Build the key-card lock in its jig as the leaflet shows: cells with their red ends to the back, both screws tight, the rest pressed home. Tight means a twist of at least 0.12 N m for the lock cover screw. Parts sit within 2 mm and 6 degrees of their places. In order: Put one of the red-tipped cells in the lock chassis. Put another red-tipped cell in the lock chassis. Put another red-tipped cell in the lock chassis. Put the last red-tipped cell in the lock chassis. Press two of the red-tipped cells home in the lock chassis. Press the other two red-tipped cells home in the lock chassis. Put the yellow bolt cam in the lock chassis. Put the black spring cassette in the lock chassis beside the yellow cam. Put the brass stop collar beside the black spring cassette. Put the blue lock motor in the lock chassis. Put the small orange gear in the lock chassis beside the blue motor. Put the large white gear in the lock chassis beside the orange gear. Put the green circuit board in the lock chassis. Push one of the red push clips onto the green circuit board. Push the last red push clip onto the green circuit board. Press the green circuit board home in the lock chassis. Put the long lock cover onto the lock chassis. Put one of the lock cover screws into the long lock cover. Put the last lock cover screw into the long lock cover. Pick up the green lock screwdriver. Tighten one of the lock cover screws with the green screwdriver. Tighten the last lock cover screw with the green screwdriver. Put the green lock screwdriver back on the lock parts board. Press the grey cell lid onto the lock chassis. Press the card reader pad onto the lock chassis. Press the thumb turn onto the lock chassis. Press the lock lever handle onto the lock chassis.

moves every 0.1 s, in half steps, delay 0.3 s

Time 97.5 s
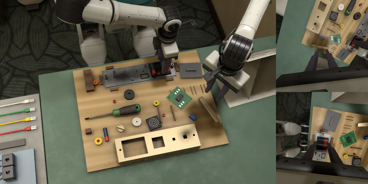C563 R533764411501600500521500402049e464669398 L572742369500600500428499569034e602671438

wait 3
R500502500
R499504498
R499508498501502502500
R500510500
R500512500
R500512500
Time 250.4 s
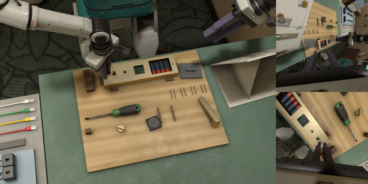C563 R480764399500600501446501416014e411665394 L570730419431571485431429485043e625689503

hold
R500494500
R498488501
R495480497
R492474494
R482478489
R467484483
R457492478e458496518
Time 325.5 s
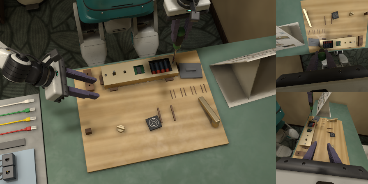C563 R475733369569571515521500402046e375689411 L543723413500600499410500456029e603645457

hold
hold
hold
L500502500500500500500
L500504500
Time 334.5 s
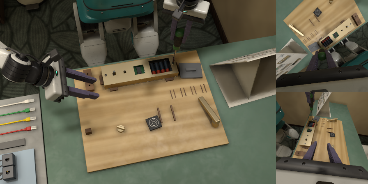C563 R475733369569571515521500402046e375689411 L543724413499600498412500548029e606651455

L503506501500606500500
L503506501500606500500
L503506501500606500500e503520489
L501506502499606498500
L501506502499606498500
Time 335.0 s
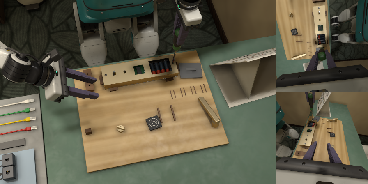C563 R475733369569571515521500402046e375689411 L542724413498600500502500600029e608658452

L502506499499606498500
L502506499502608499500e501518489
L502506499500608500500
L503506501499606498500
L503506501499606498500e501516489
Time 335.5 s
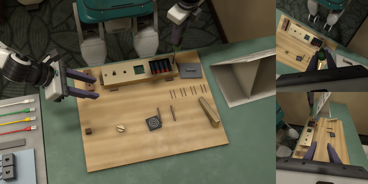C563 R475733369569571515521500402046e375689411 L543725413499600502579500561029e608663449

L502506499500606500500
L502506499500606500500
L502506499500604500500e497514492
L502506499500588500500
L500504500500564500500
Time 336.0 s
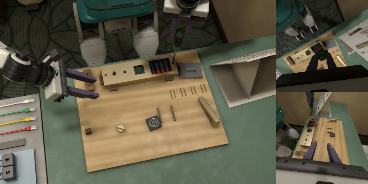C563 R475733369569571515521500402046e375689411 L543725413500600501595500468029e609667447

L500496500500524500500
L500490500500488500500
L500488500500456500500
L500494500500432500500e497484505
L498500501500412500500
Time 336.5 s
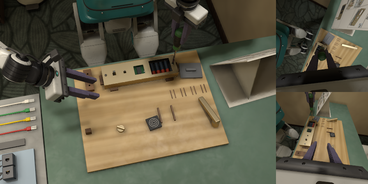C563 R475733369569571515521500402046e375689411 L543724413501600501574500433029e609669446

L498500501500400500500
L500500500500394500500e499480511
L500500500500392500500
L498500501500390500500
L498500501501392502500e497480511
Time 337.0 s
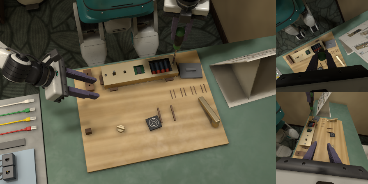C563 R475733369569571515521500402046e375689411 L543723413500600501598500520029e608664448

L500498500501392502500
L499498498500392500500
L499500498500392500500e496478512
L499500498500392500500
L500498500500390500500
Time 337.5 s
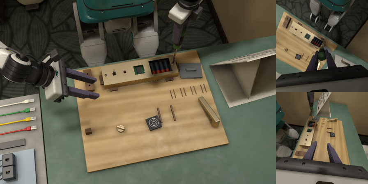C563 R475733369569571515521500402046e375689411 L543723413498600501543500590029e608659451

L500500500500390500500e494476513
L499500498500392500500
L499498498500392500500
L502500499500392500500e489474512
L502500499500392500500
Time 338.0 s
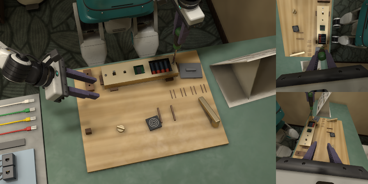C563 R475733369569571515521500402046e375689411 L542723413498600500444499583029e606653454

L500498500500392500500
L502498499500392500500e483470512
L502500499499390498500
L500500500499392498500
L501500502500406500500
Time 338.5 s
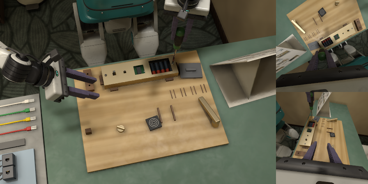C563 R475733369569571515521500402046e375689411 L543723413499600499400499496029e603646458

L503498501500424500500e487478513
L502498499500456500500
L497498499500484500500
L500500500
hold
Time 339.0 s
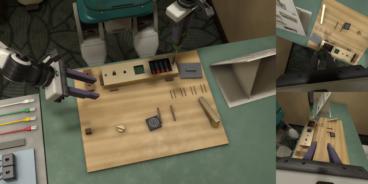C563 R475733369569571515521500402046e375690411 L543723413501600499432500427029e599640460

hold
hold
L500502500
L500504500
L500506500
L498508501
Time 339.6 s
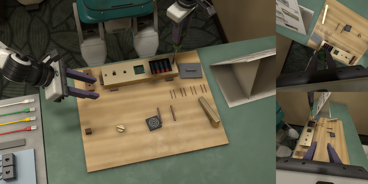C563 R475733369569571515521500402046e375689411 L543723413501600499432500427029e599640460

L498508501
L500506500
L500506500
hold
hold
L500506500500524500500
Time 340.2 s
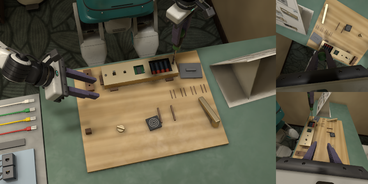C563 R475733369569571515521500402046e375689411 L543725413501600499432500427029e599640459

L500506500500552500500
L500506500500578500500e516522492
L500506500500596500500
L500506500500604500500
L500506500500606500500e518528490
L501506502500606500500
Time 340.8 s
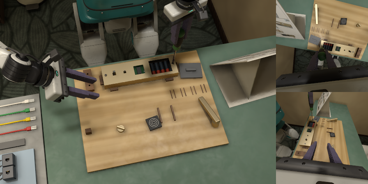C563 R475733369569571515521500402046e375689411 L543725413500600498407500463029e602644457

L501506502500606500500
L500506500502606499500e511526490
L500506500502606499500
L501506502500606500500e510524491
L503506501500606500500
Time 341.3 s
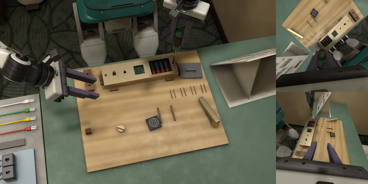C563 R475733369569571515521500402046e375690411 L542725413499600498418500557029e606652455

L503506501500606500500
L502506499502606499500e504520488
L500506500500606500500
L501506502499608498500
L503506501499608498500e501518489
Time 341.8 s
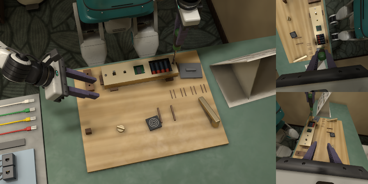C563 R475733369569571515521500402046e375689411 L542725413498600501512500599029e608658452

L502506499500606500500
L502506499500606500500
L502506499499606498500e501516489
L502506499499606498500
L502506499500606500500
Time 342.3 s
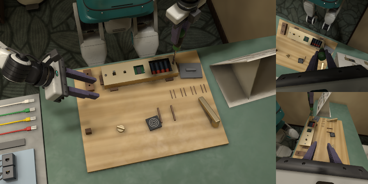C563 R475733369569571515521500402046e375690411 L543725413499600502590500544029e608663449

L502506499500606500500e501518491
L502506499500604500500
L500504500500588500500
L500504500500562500500
L500496500500524500500e501496502
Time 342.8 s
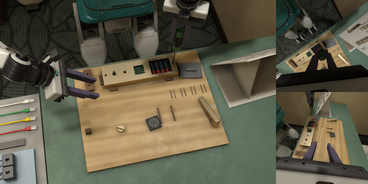C563 R475733369569571515521500402046e375689411 L543725413501600502591500458029e608667447

L500490500500488500500
L500488500500456500500
L500494500500432500500
L498500501500412500500e501484508
L498500501500400500500
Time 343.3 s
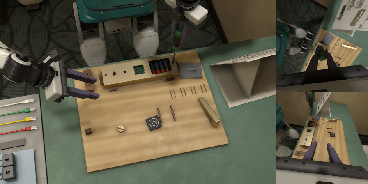C563 R475733369569571515521500402046e375689411 L543724413501600501577500436029e608667446

L498498501500394500500
L500500500500392500500e500480513
L500500500500392500500
L498498501500392500500
L497498499500390500500e497478511
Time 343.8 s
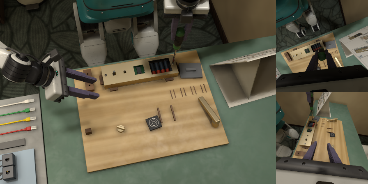C563 R475733369569571515521500402046e375689411 L543723413500600502598500520029e608663449

L499500498500390500500
L499500498500392500500
L500500500500392500500e496478514
L500500500500392500500
L500498500500392500500
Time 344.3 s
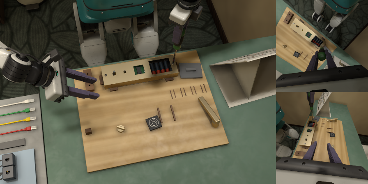C563 R475733369569571515521500402046e375689411 L542723413499600501533499594029e607657452

L499500498500392500500e494474513
L501500497500392500500
L502498499500390500500
L500498500500390500500e488472515
L502500499499392498500
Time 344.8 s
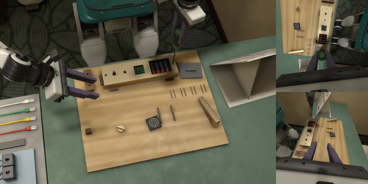C563 R475733369569571515521500402046e375689411 L542723413498600500437499577029e606651455

L502500499499392498500
L500500500500392500500e484470514
L500500500500394500500
L500498500500406500500
L502498499500422500500
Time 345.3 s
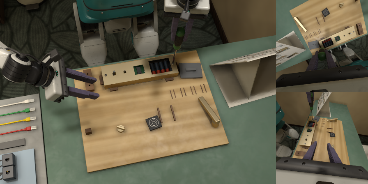C563 R475733369569571515521500402046e375689411 L543723413500600499403499475029e602643458

L503498501500454500500
L500500500
hold
L500500500500500500500
hold
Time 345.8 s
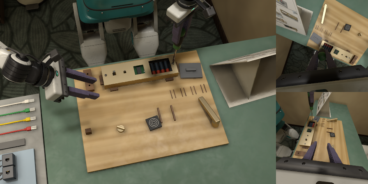C563 R475733369569571515521500402046e375689411 L543723413501600499432499427029e599639460

hold
L500502500
L500506500
L500510500
L501510502499500498500
L501506502
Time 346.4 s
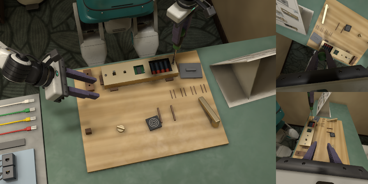C563 R475733369569571515521500402046e375689411 L543724413501600499432499427029e599639460

hold
hold
L500506500500532500500e503504497
L500506500500564500500
L500506500500588500500
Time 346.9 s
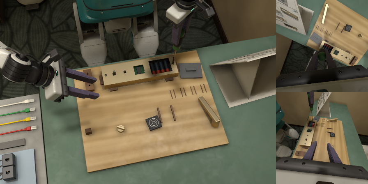C563 R475733369569571515521500402046e375689411 L543725413501600498432499427029e599639460

L500506500500602500500
L500506500502608499500e517530488
L500506500502610499500
L501504502500612500500
L501504502500612500500e513526489
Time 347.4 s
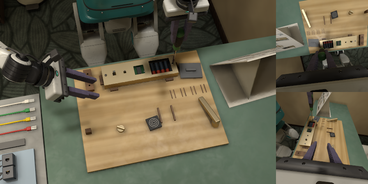C563 R475733369569571515521500402046e375689411 L542725412500600498400500509029e603645457

L501504502502610499500
L501504502502610499500
L501504502502610499500e509524489
L503504503500608500500
L503504503500596500500
